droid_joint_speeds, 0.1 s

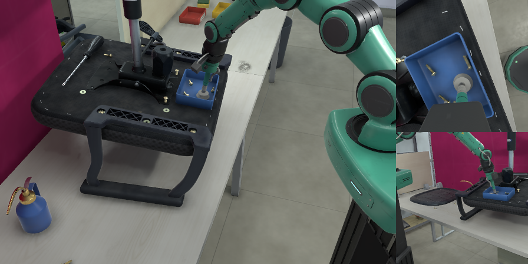R joints 61 53 11 71 2 31 66, 347 -518 220, 13 -21 -97, -76 60 -23, 0. Torso joints 935. Camera 545 613 994, -12 -77 -63, -99 16 0

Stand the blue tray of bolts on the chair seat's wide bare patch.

[0.01, 0.07, -0.04, -0.09, 0.02, 0.10, 0.01, 0.00, 0.000]
